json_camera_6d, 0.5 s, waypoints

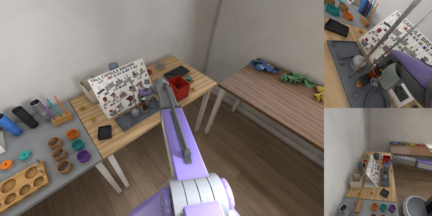R -132 -41 1094, -11 64 76, -94 -33 13, 20, tips 16 28 122, 24 65 123, 6 61 122, -8 29 64, -17 31 56. Base. Camera 894, 0 -66 -75
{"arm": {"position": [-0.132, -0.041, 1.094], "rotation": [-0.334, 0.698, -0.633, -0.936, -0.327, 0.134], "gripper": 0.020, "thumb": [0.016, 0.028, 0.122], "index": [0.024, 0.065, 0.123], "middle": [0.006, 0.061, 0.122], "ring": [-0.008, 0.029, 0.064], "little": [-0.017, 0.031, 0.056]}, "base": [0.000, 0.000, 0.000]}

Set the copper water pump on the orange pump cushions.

{"arm": {"position": [-0.132, -0.036, 1.101], "rotation": [-0.334, 0.698, -0.633, -0.939, -0.307, 0.156], "gripper": 0.006, "thumb": [0.017, 0.055, 0.111], "index": [0.022, 0.049, 0.119], "middle": [0.005, 0.047, 0.116], "ring": [-0.008, 0.029, 0.063], "little": [-0.017, 0.031, 0.057]}, "base": [0.000, 0.000, 0.000]}
